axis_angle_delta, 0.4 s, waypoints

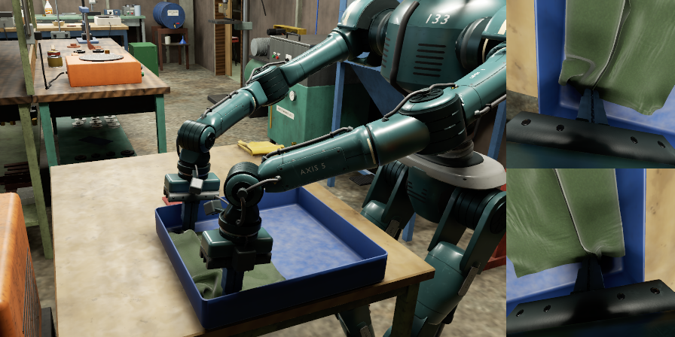R 607 -101 20, 12 -1 -99, 99 -5 12, 2. L 624 161 19, 12 0 -99, -99 8 -12, 2. Base. Camera 891 757 518, -43 -83 -37, -89 45 2

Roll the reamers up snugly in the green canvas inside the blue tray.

right position: 0.5 -0.2 0.0; rotation: -0.23 -0.87 -0.43 1.2; gripper: 0.3
left position: 0.6 0.1 0.0; rotation: 0.13 -0.99 0.03 1.1; gripper: 0.3
base: 0.0 0.0 0.0
